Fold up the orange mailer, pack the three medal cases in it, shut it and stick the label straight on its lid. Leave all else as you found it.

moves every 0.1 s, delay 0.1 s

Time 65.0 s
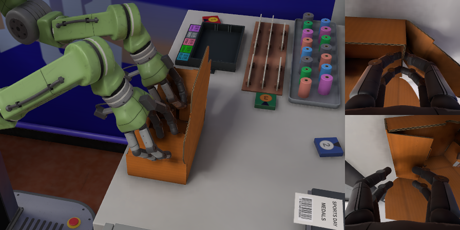C539 R494676439554584503523482596044t518469646i518529646m482531647r482469647e390655438 L502688488549587490521500598000t518505645i518493645m482493646r482502642e407653531

R508520502486501487500 Li499540470
R507521499486501489500t500502500i500499501m500497500r500503500 Li499540470
R505517498491501493500t500505500i500495500m500495500r500505500 Li499540470
R503512498496500497500m500495500r500505500 Li499540470
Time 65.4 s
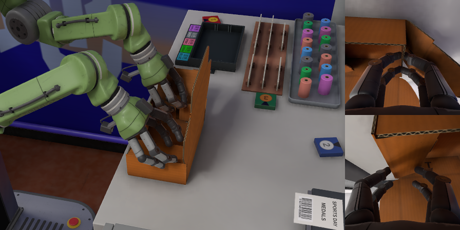C539 R498683439568572486523497597049t518469646i518534647m482530647r482470647e382659438 L502688488549587490521500598000t518505645i518493645m482493646r482502642e407653531

R502509498t500499500i500494500m500495500r500505500 Li499540470
R501510498499500499500t500499500i500494500m500495500r500505500 Li499540470
R501509498i500500499m500495500r500505500 Li499540470
R501509499i500501500m500495500r500501500 Li499540470
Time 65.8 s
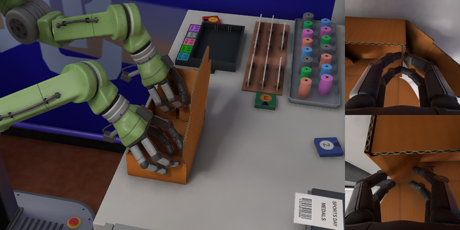C539 R499687439571568483523500597043t518471647i518530647m482524647r482476647e380660438 L502688488549587490521500598000t518505645i518493645m482493646r482502642e407653531

R501511498i500501500m500495500r500500499 Li499540470
R501513498500500501500m500495500r500500499 Li499540470
R502510498500500500500m500495500r500501500 Li499540470
R501509498500500499500m500495500r500499500 Li499540470
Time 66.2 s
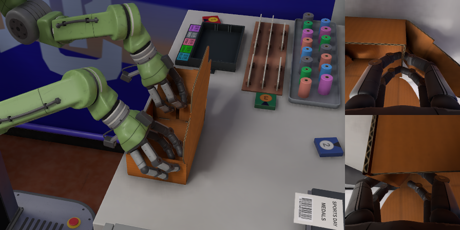C539 R499690438571568483523500597045t518471647i518531647m482518647r482475646e379661438 L502688488549587490521500598000t518505645i518493645m482493646r482502642e407653531

R500508496m500495500 Li499540470
R500507495m500495500 Li499540470
R500504494499500500500m500498500 Li499540470
R499502493t500512497i500482495m500483492r500517495 Li499540470
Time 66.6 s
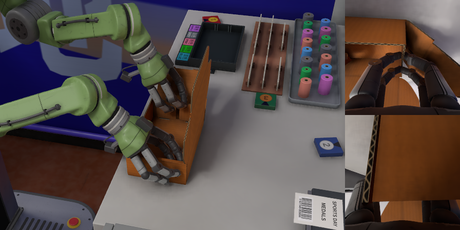C539 R499693437572567483523499597045t518471647i518531647m482514647r482474646e378662438 L502688488549587490521500598000t518505645i518493645m482493646r482502642e407653531

R499501494t500525492i500465487m500467481r500534486 Li499540470
R500499496t500531486i500457478m500457469r500542477 Li499540470
R501500498t500522489i500467482m500462473r500537478 Li499540470
R500503499t500520490i500472485r500536479 Li499540470
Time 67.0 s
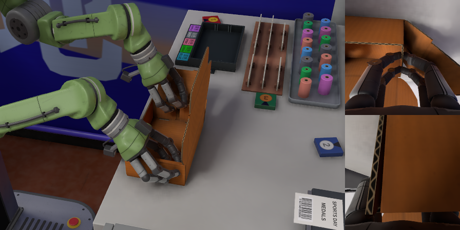C539 R499693435572567483523500597016t519483644i518515643m482508644r482483644e378662438 L502688488549587490521500598000t519505645i518493645m482493646r482502642e407653531

Ri500488494r500532481 Li499540470
Rt500514493i500492497m500469479r500529484 Li499540470
Rt500516492i500487495m500466476r500532481 Li499540470
Ri500487494 Li499540470
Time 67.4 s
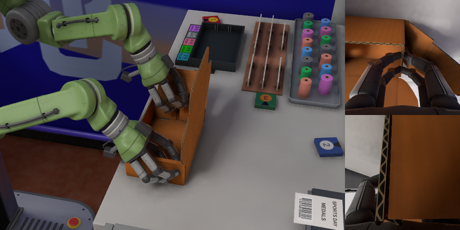C539 R499694435572567482523500597004t519486642i518506639m482505643r482486643e378662438 L502688488549587490521500598000t519505645i518493645m482493646r482502642e407653531

R501501501500500499500t500514493i500490495m500470479r500528484 Li499540470
R501504500499500492500t500508496i500498500m500477486r500521490 Li499540470
R502508499497500487500t500504498i500504502m500481490r500516493 Li499540470
R501509500498500490500t500501500i500508504m500484492r500512495
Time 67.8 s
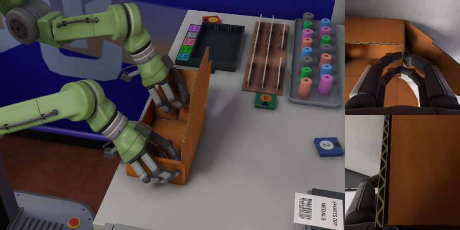C539 R499694435575563482523500597004t519486642i518506640m482506643r482486643e376662438 L502688488549587490521500598000t519505645i518493645m482493646r482502642e407653531

R500510500t500499501i500502501m500486494r500509497
Rt500499501i500502500m500488494r500507497
R500510499t500499501i500501500m500490495r500506498
Rt500498501i500503501m500491496
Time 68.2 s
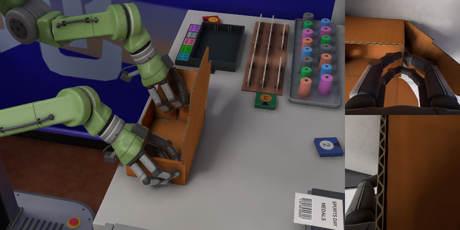C539 R499694435579559482523500597011t519484643i518511642m482506644r482485643e374662437 L502688488549587490521500598000t519505645i518493645m482493646r482502642e407653531

Ri500504501m500492497r500505499
Rt500499500m500493497
Rt500499500r500505499
Rm500494497r500505499
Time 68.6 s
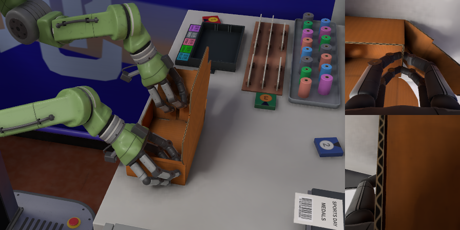C539 R499694435579559482523500597017t519482644i518515643m482505644r482484644e374662437 L502688488549587490521500598000t519505645i518493645m482493646r482502642e407653531

Ri500501500
Rr500504499
hold
Rt500499500i500501500
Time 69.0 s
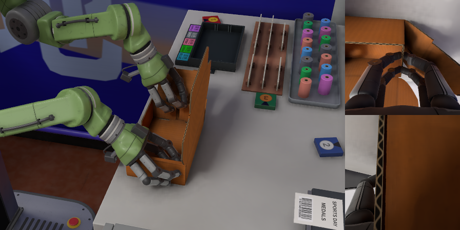C539 R499694435579559482522500597019t519481644i518516643m482505644r482484644e374662437 L502688488549587490521500598000t519505645i518493645m482493646r482502642e407653531

hold
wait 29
R500508498t500503499i500496499m500491495r500508497 L499505500t500481489i499529482m500529482r500476485
R500506498t500512495i500483493m500479487r500521490 L499503500t500495498i500508497m500508497r500494497
Rt500522490i500471484m500467476r500533481 Lt500501500i500499500m500499500r500501500
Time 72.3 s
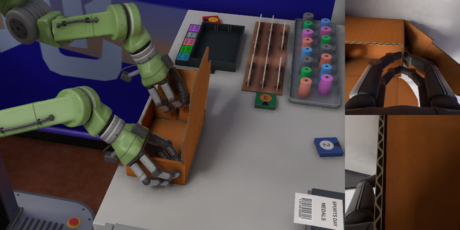C539 R499694435579559482522500597019t519481644i518516643m482505644r482484644e374662437 L502688488549587490521500598000t519505645i518493646m482493646r482502642e407653531

Rm500467475r500534480 L499500501t500501500i500499500
Ri500484491m500466475 L497484502500501501500t500501499i500499499m500499499r500502500
Rt500517491r500532481 L495466504t500502499i500498499m500499499r500502500
L499459513497501503500t500507500i500493500m500494500r500508502
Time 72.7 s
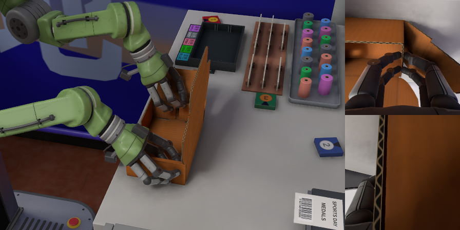C539 R499694435579559482522500597004t519486643i518505639m482505643r482486643e374663437 L501686489548587490521500598001t518508646i518490646m482490647r482504643e407652531

Rm500466474 L504465524494501508500t500513501i500487501m500488500r500516503e513488499
L511473534491502512500t500517501i500484501m500483500r500521503e522487500
L515481540489503514500t500516500i500485500m500484500r500519502
L516487544488504515500t500510500i500490500
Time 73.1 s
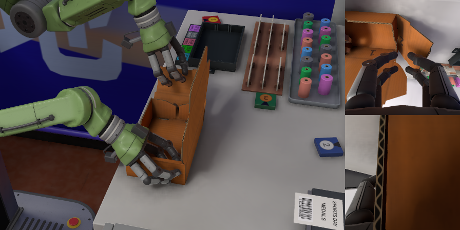C539 R499694435579559482522500597004t519486642i518505639m482505643r482486643e374662437 L502671497539590482523510597025t518521646i518479646m482480646r482518645e412647531

L515493545488504516500
L514504542488504515500
L511517535488503514500
L505530516489503514500
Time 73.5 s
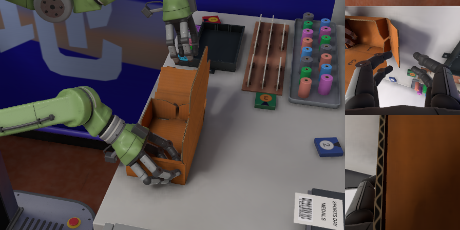C539 R499694435579559482522500597004t519486642i518505639m482505643r482486643e374661437 L508669516516592463523533592045t518530646i518470646m482469646r482530646e426638536

L500536496491503512500r500501500
L495520477496502507500
L492498466502500501500
L490487462505499498500
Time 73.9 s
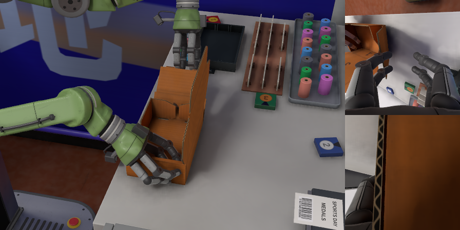C539 R499694435579559482522500598004t519486642i518505639m482505643r482486643e374661437 L508680516499587451520548585045t518531646i518470646m482469646r482530646e433638538

L490487460505498496500
L491490460504497492500
L492493462503496489500
L494497469503495486500
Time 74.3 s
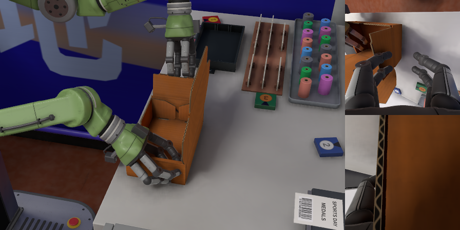C539 R499694435579559482522500597004t519486642i518505639m482505643r482486643e374661437 L505675499507590458521540589045t518531646i518470646m482469646r482531646e427639532

L496499476505495484500
L498502480506495483500i500496501
L499504482506495483500
L501508485505496483500i500494502
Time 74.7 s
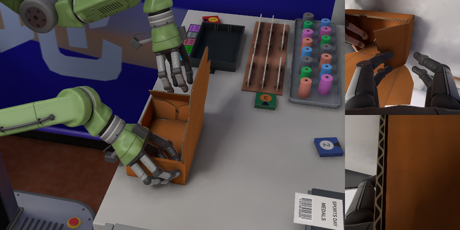C539 R499694435579559482523500597004t519486642i518505639m482505643r482486643e374661437 L504674489530589466522529593042t518531646i518473645m482469646r482531646e416645530

L502512488505497482500i500493502
L503515490506497482500
L504516492507498482500i500494501
L506519494508498483500
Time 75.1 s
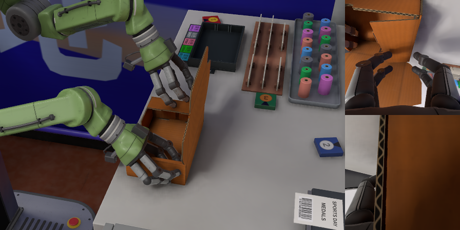C539 R499694435579559482523500597004t519486642i518505639m482505643r482486643e374661437 L505678483553581475523515596046t518531646i518469647m482469646r482531646e406651532

L507521497508499484500t500498500i500502500m500502500r500498500
L505517499505500489500t500500501i500505499m500504500r500496500
L503512501i500506499m500504500
L502509501t500501500i500506500m500504501r500496501
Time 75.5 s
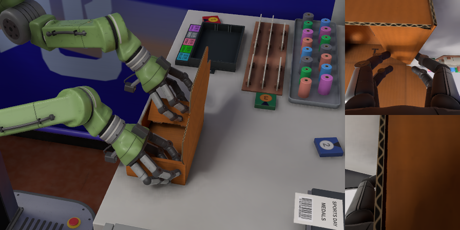C539 R499694435579559482523500597004t519486642i518505639m482505643r482486643e374661437 L508684482570569483523500597048t518531647i518467647m482471646r482529646e401655534

L502509502i500505500m500504500r500496500
L502510502500500499500i500501500m500505500r500495500
L502509501i500499500m500505500r500495500
Rt500516492i500485492m500465473 L502510501m500505500r500500501
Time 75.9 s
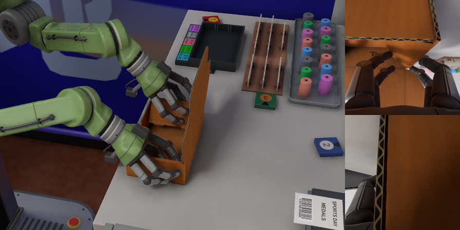C539 R499694435579559482523500597004t519486642i518505639m482505643r482486643e374661437 L508687482571568483523500597045t518532647i518470647m482476647r482525646e400656534

L502512501500500500500m500505500r500501500
L502512501m500505500
L502508502500500499500m500505500r500499499
L502507503m500505500
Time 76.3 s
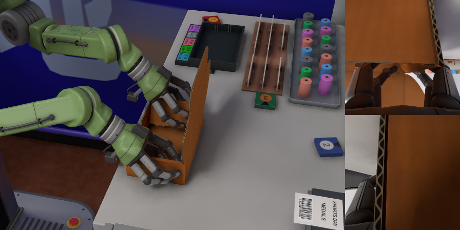C539 R499694435579559482523500597004t519486642i518505639m482505643r482486643e374661437 L509691482572568483523500597047t518532647i518468647m482482647r482526647e400657535

L502507504m500505500
L502504505m500505500
L502501506t500499500i500501500m500501500
L501500505t500486497i500519495m500518492r500482495
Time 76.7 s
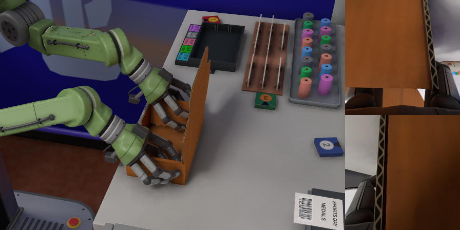C539 R499694435579559482523500597004t519486642i518505639m482505643r482486643e374661437 L510693484572567483523500597047t518532647i518468647m482485647r482526646e399657535

L501499503t500474491i500536486m500535480r500466485
L501500502500499499500t500469486i500544478m500544469r500459477
L501502502t500481490i500534481m500538472r500465479
L501502501500500500500t500483492i500530484r500465480
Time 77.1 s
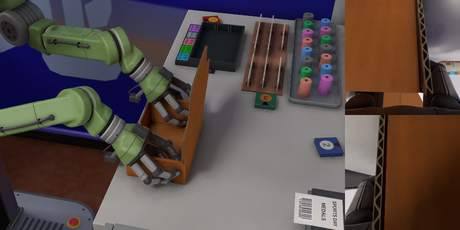C539 R499694435579559482522500598004t519486642i518505639m482505643r482486643e374661437 L510693485572567483523500597016t518516643i518483643m482492645r482516644e399657535

Li500513494m500533476
Lt500491496i500505499m500527483r500475487
Lt500493497i500503500m500525485r500477489
Lt500490496i500508497m500529481r500474486
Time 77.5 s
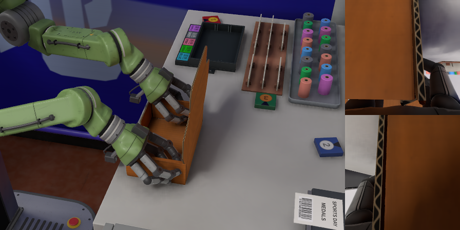C539 R499694435579559482522500598004t519486642i518505639m482505643r482486643e374661437 L510694485573567483523500597004t518513641i518493640m482494643r482513642e399657535

Lt500487494i500512494m500532477r500470482
Re494509499 L500501500500500499500t500488494i500511495m500531479r500472484e499507501
L501504500498500492500t500494498i500502500m500523486r500479490
L501507500497500487500t500498499i500496502m500519490r500485493
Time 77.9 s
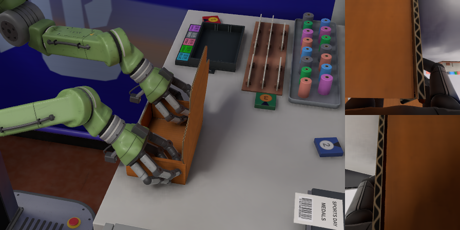C539 R499694435579559482522500598004t519486642i518505639m482505643r482486643e374662437 L510694485573566483523500597004t518513642i518493640m482494643r482513643e399658535

L501509501497500490500t500501501i500492504m500516492r500488495
L500509501t500503501i500492503m500513493r500491496
L500510501t500504502i500499500m500512494r500493498
Li500500499m500510495r500494498
